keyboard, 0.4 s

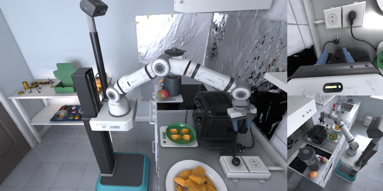R 475 554 555, 27 96 -5, -96 28 4, 49. Base. Camera 736, -3 52 85, 100 5 0

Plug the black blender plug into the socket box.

> d9 f25 s1 i1
